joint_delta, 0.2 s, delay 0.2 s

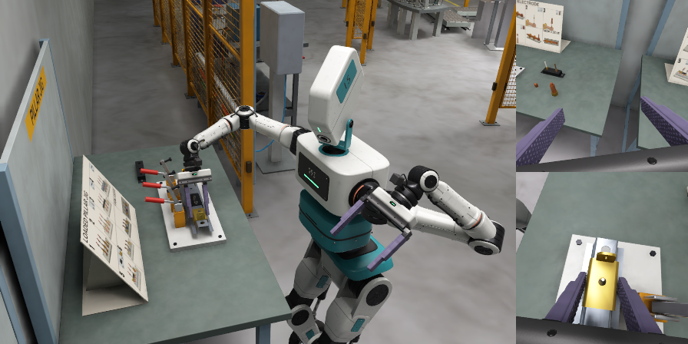R joints 101 70 -107 96 -59 67 -64, 469 -281 78, 7 51 -86, 99 -13 0, 53. L joints 99 133 -37 140 -62 80 34, 264 416 349, 80 5 -60, 20 -96 19, 128. Torso joints 343. Base. Camera 899 1220 1130, -36 -80 -49, -91 41 1

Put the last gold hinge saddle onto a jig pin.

R499502499503499498500511 L500500501499500501500500 B500500500
